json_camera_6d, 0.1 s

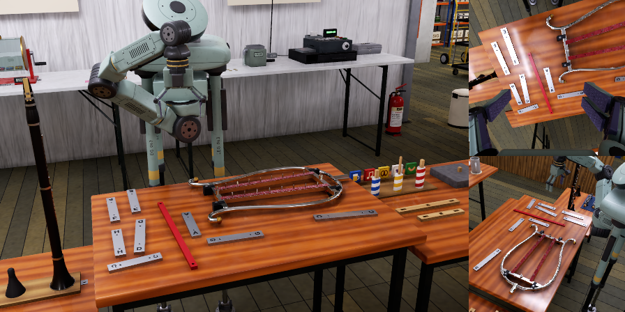R -162 -122 1428, 2 94 35, 100 -3 3, 117. Base. Camera 719, -2 -94 -35
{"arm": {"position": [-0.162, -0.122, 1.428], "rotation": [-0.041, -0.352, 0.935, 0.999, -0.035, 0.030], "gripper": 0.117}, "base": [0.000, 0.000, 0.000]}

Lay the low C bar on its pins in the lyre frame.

{"arm": {"position": [-0.116, -0.110, 1.428], "rotation": [0.078, -0.354, 0.932, 0.997, 0.006, -0.081], "gripper": 0.079}, "base": [0.000, 0.000, 0.000]}
